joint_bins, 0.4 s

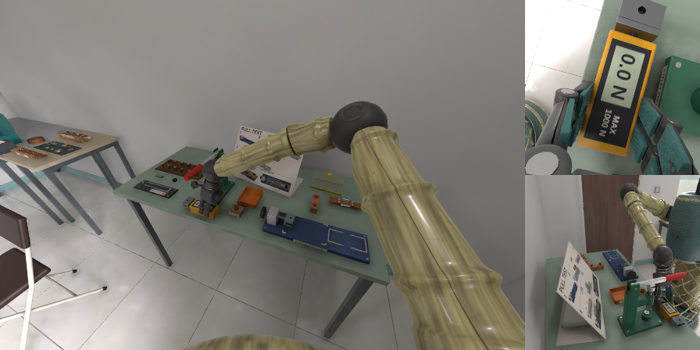R joints 112 -6 60 89 -65 -42 5, 665 349 41, 6 31 -95, 98 -22 0, 56. Torso joints 600. Base. Camera 137 14 625, 81 13 -57, 16 -99 0

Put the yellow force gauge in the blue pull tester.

133 135 133 135 128 123 129 105 128 128 128 128
